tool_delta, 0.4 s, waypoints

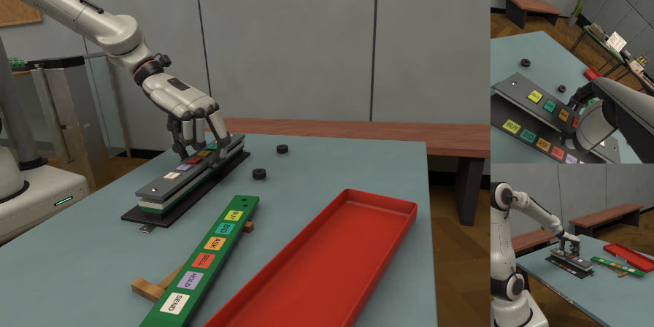R -125 270 734, 0 100 0, 91 0 -40, 57, tips 22 25 176, 34 103 178, 9 103 178, -14 57 87, -30 57 79. Base. Camera 1182, -3 37 93, 100 9 0

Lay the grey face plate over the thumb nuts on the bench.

R500500495500500500485t501511499i500494499m500495499r499501494l500501497 B500500500
